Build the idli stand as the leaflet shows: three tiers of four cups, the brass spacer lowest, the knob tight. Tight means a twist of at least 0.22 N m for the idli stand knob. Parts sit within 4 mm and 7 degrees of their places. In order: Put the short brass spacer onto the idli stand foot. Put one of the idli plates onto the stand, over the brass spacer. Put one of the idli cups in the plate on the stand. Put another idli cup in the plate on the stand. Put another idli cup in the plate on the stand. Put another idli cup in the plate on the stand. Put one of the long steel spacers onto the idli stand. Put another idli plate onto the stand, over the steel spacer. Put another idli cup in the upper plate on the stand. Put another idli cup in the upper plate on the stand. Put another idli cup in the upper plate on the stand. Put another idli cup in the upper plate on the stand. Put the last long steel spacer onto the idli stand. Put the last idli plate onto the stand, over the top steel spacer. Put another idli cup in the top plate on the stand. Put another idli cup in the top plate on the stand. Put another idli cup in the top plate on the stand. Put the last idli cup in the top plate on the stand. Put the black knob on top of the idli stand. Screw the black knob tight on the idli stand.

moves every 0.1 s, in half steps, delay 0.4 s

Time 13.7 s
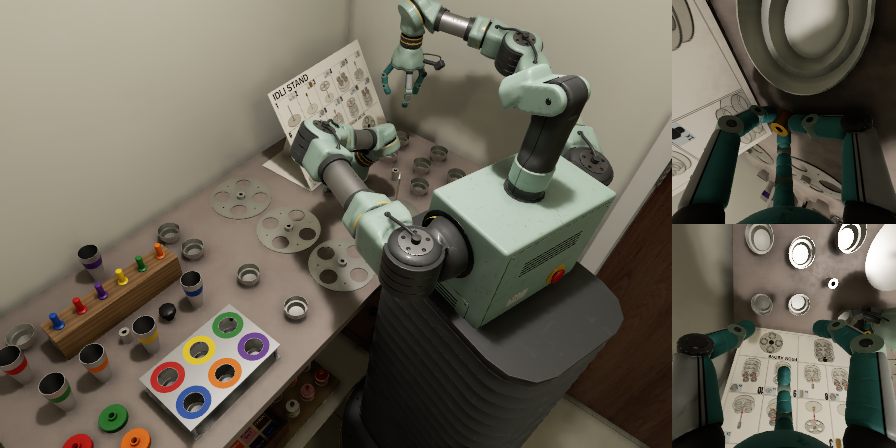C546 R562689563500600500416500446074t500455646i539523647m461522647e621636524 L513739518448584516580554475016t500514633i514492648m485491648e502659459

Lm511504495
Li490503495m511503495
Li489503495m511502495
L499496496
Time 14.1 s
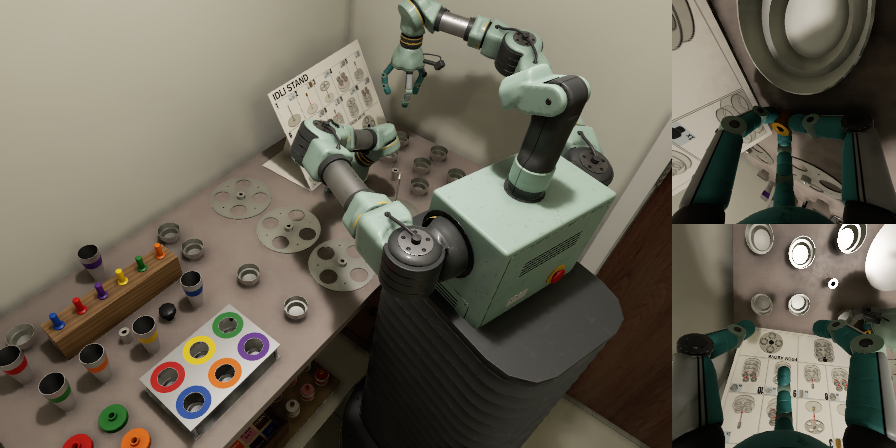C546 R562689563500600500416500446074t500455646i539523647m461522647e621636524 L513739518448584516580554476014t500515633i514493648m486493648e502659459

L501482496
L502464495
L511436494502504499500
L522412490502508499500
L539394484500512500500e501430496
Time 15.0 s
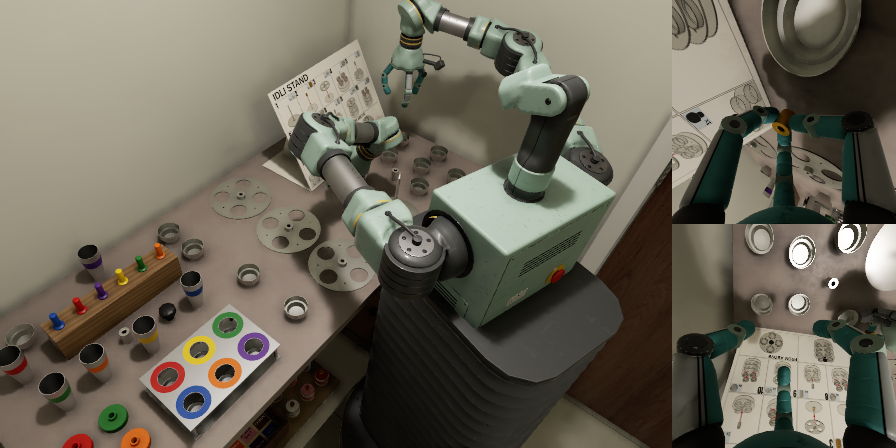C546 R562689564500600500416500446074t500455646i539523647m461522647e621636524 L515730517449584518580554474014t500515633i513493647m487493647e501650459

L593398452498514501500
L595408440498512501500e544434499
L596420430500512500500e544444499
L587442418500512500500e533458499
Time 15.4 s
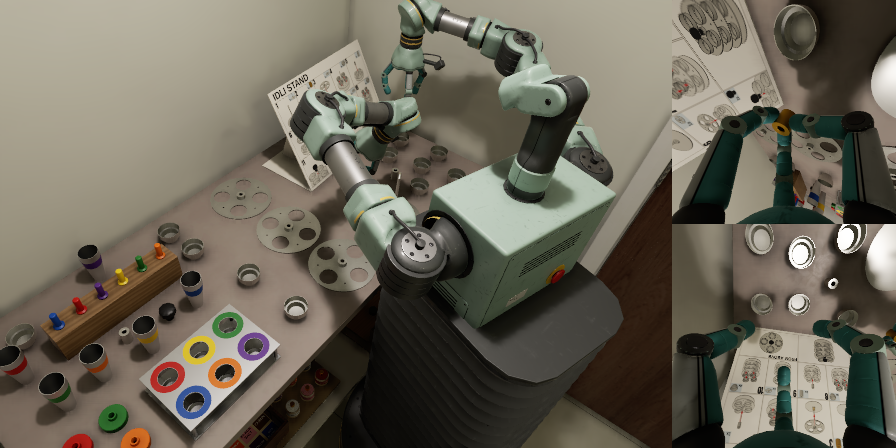C546 R562689564500600500416500446074t500455646i539523647m461522647e621636524 L527712513450584522578554468014t500515633i513493647m487493647e505636458

L574464410500514500500
L553484417500514500500
L533494433500512500500
L517498458500508500500
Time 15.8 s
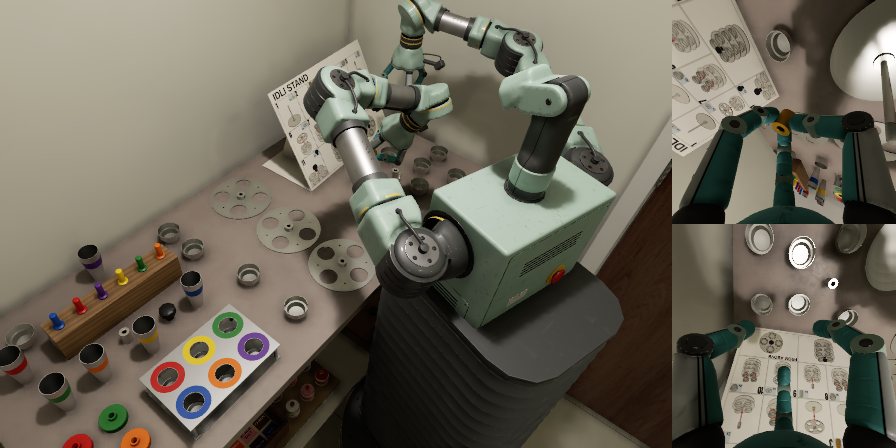C546 R562689563500600500416500446074t500455646i539523647m461522647e621636524 L542697504452584525575554463014t500515633i513493647m487493647e512626458

hold
L503498490
hold
L501498496
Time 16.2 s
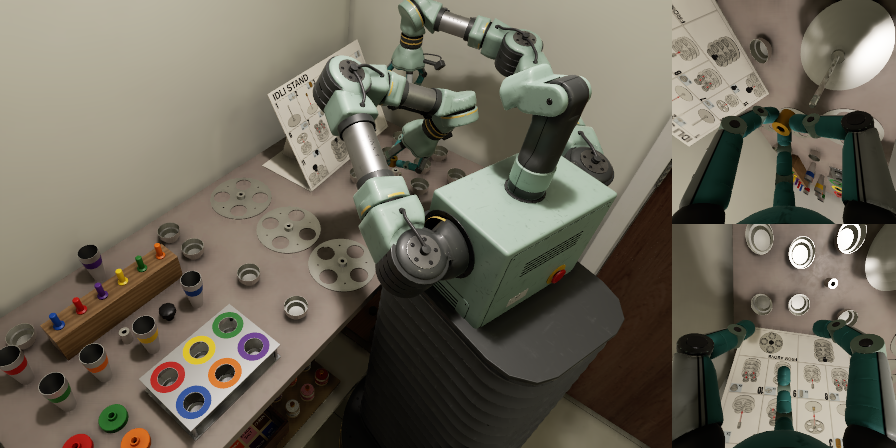C546 R562689563500600500416500446074t500455646i539523647m461522647e621636524 L551695492454584529572554457014t500515633i513493647m487493647e514623458

hold
L503500497
L509504497
L516508498
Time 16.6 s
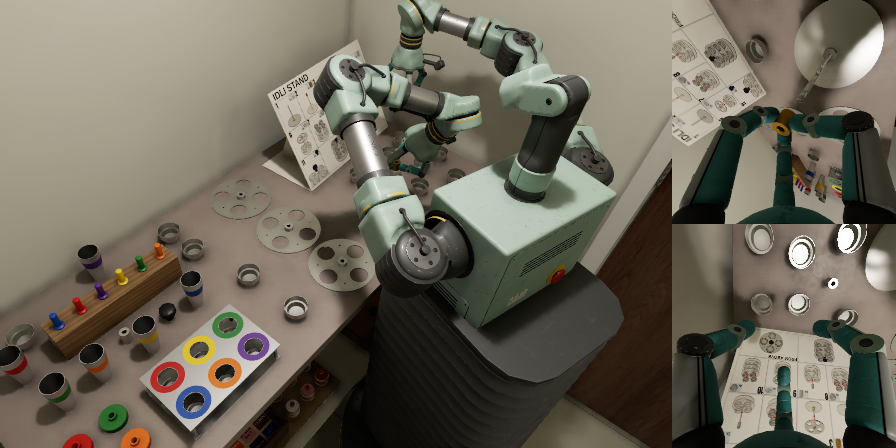C546 R562689564500600500416500446074t500455646i539523647m461522647e621636524 L552695490454584529572554456014t500515633i513493647m487493647e514623458

L518510498499500498500
L515512499
L509510497
L506510498
L503510497
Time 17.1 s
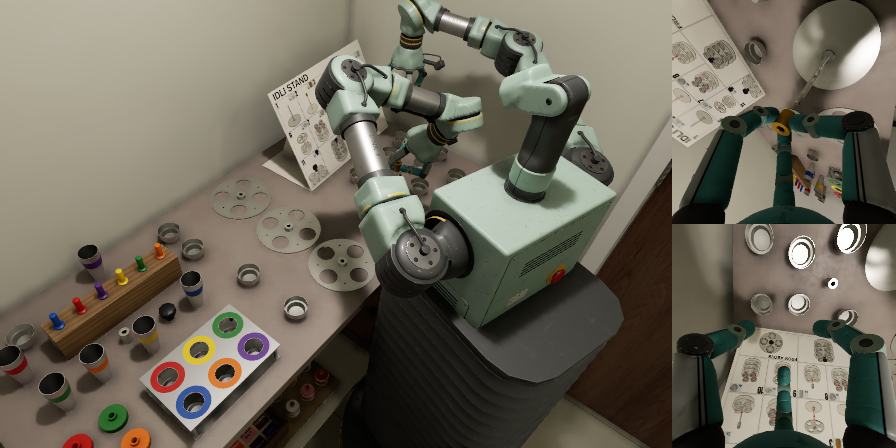C546 R562689563500600500416500446074t500455646i539523647m461522647e621636524 L553696490454584529572554456014t500515633i513493647m487493647e516624459

L501510497
L501510496
L499508496
hold
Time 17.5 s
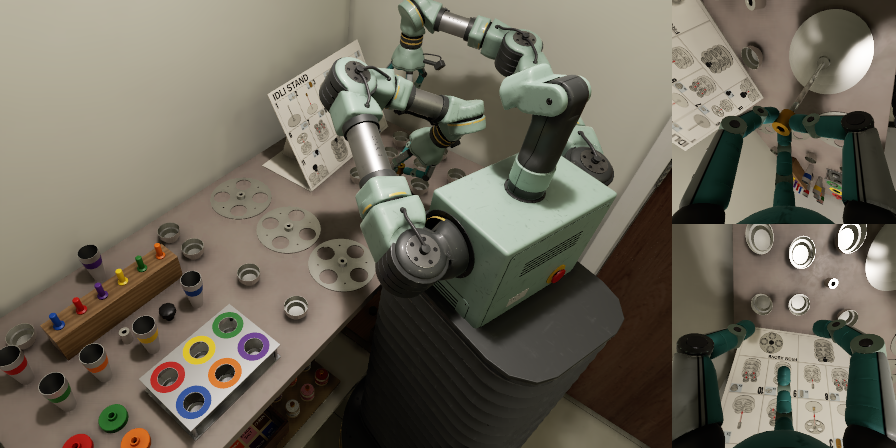C546 R562689564500600500416500446074t500455646i539523647m461522647e621636524 L555698491455584529572554456014t500515633i513493647m487493647e517625460

hold
hold
hold
L499506496
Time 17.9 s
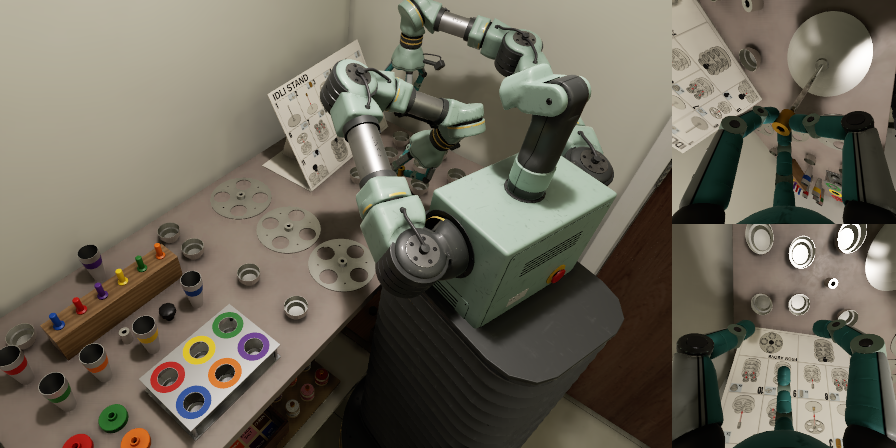C546 R562689563500600500416500446074t500455646i539523647m461522647e621636524 L555700491455584529572554456014t500515633i513493647m487493647e517627460

L499514496502500499500
L499530496
L499546496e498544513
L499562498
L499574498
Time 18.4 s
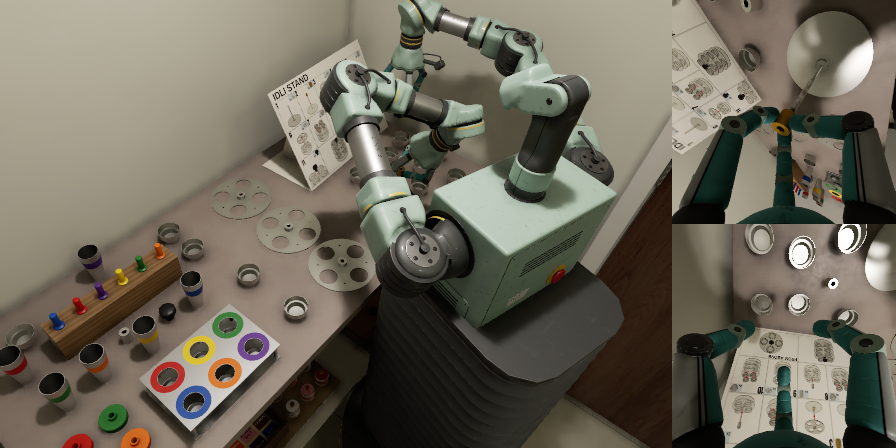C546 R562689563500600500416500446074t500455646i539523647m461522647e621636524 L555701491455584529572554456014t500515633i513493647m487493647e517627460

L499582498
L499586496
L499588496
L499584496e504570511
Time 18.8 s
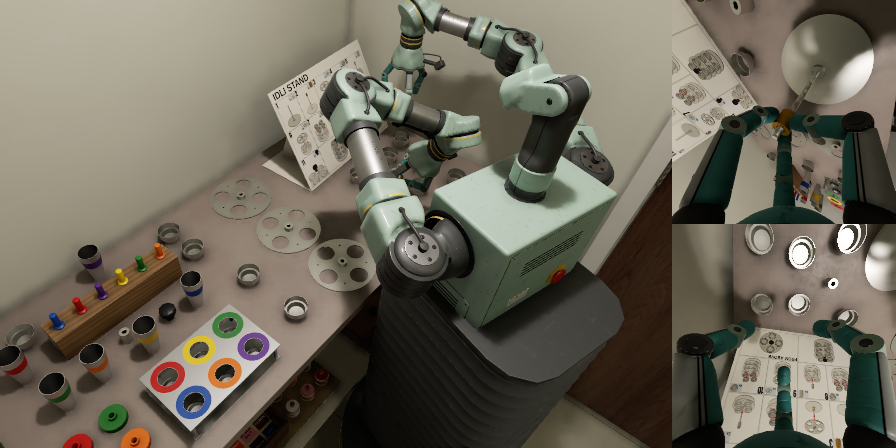C546 R562689563500600500416500446074t500455646i539523647m461522647e621636524 L555710491455584529572554456014t500515633i513493647m487493647e518634463

L499578498e503568509
L499568498e505562507
L501552496
L501536496
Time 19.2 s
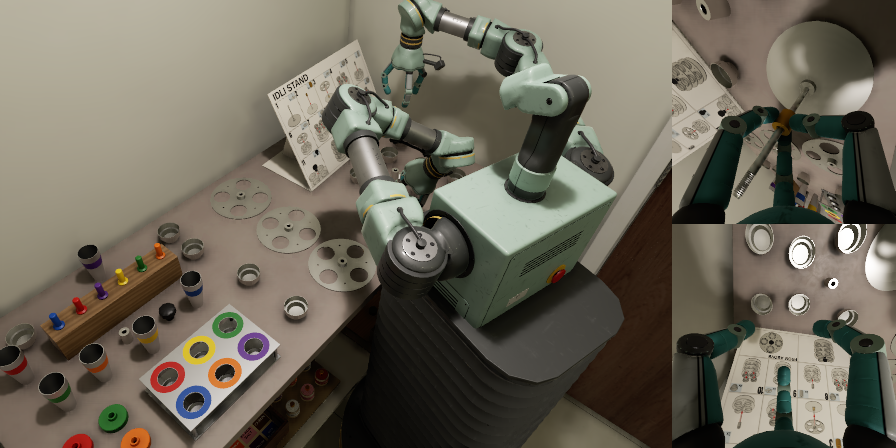C546 R562689563500600500416500446074t500455646i539523647m461522647e621636524 L555724491455584529572554456014t500515633i513493647m487493647e519644465

L501522496
L499512498
hold
hold
